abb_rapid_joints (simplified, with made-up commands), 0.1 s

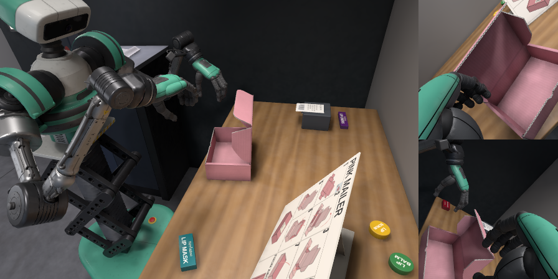R joints 55 40 -13 105 96 -84 -26, 486 -141 345, 14 39 -91, 30 86 42, 37, tips 15 21 124, 21 73 125, 4 73 125, -12 73 122, -27 75 109. L joints 39 30 -11 123 43 -105 13, 481 185 225, 0 0 -100, -94 35 0, 75, tips 15 -2 124, 21 -92 126, 4 -92 126, -12 -92 122, -27 -92 108. Torso joints 256. Base. Camera 728 -691 649, -24 79 -57, 97 23 -9
T_ROB_R: MoveAbsJ [54.6,40.1,-13.0,105.3,96.0,-84.5,-26.0], v10, fine, tool0;
T_ROB_R: g_MoveTo 36.6;
T_ROB_R: Set_thumb [14.6,21.4,124.3];
T_ROB_R: Set_index [21.0,72.8,125.3];
T_ROB_R: Set_middle [4.0,73.1,125.3];
T_ROB_R: Set_ring [-12.4,73.3,121.7];
T_ROB_R: Set_little [-27.2,75.3,108.8];
T_ROB_L: MoveAbsJ [39.4,30.1,-11.2,122.7,42.5,-104.8,13.1], v10, fine, tool0;
T_ROB_L: g_MoveTo 75.3;
T_ROB_L: Set_thumb [14.9,-1.7,124.4];
T_ROB_L: Set_index [21.2,-92.1,125.8];
T_ROB_L: Set_middle [3.8,-91.9,125.6];
T_ROB_L: Set_ring [-12.5,-92.1,121.9];
T_ROB_L: Set_little [-27.0,-91.9,108.2];
Set_torso [255.6];
Set_base [0.0,0.0,0.0];

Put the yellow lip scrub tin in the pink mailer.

T_ROB_R: MoveAbsJ [54.9,39.9,-13.3,105.0,95.9,-84.5,-26.0], v200, fine, tool0;
T_ROB_R: g_MoveTo 36.8;
T_ROB_R: Set_thumb [14.6,21.1,124.3];
T_ROB_R: Set_index [21.2,72.9,125.1];
T_ROB_R: Set_middle [3.6,72.8,125.5];
T_ROB_R: Set_ring [-12.4,73.7,121.6];
T_ROB_R: Set_little [-27.6,75.5,109.0];
T_ROB_L: MoveAbsJ [39.4,30.2,-11.1,122.4,42.6,-104.7,12.9], v150, fine, tool0;
T_ROB_L: g_MoveTo 74.8;
T_ROB_L: Set_thumb [15.0,-2.2,124.4];
T_ROB_L: Set_index [21.2,-92.2,125.8];
T_ROB_L: Set_middle [3.8,-92.0,125.7];
T_ROB_L: Set_ring [-12.5,-92.2,121.9];
T_ROB_L: Set_little [-27.3,-93.7,108.0];
Set_base [18.7,8.1,1.8];
